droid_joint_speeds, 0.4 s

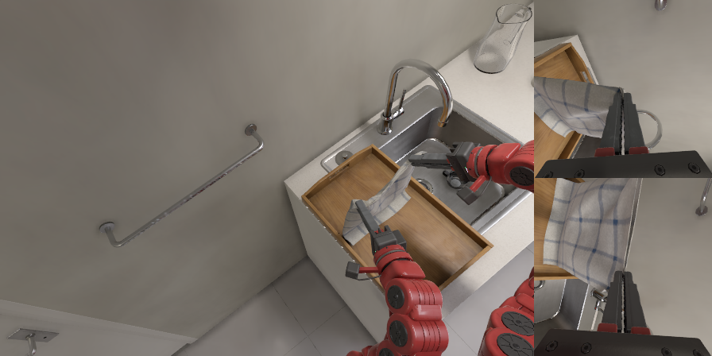R joints 44 19 24 26 98 -35 74, 567 -436 1214, 76 22 -61, 58 18 80, 2. L joints -69 12 19 31 -12 -34 -55, 562 -261 1203, 90 -32 -31, 29 -11 95, 3. Torso joints 750. Camera 339 -16 1924, 51 -14 -85, -56 -81 -20

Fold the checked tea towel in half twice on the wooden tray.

[0.02, 0.00, 0.15, 0.01, 0.31, 0.00, -0.01, 1.00, -0.02, -0.03, -0.01, 0.06, -0.01, -0.05, 0.04, 1.00, 0.000]
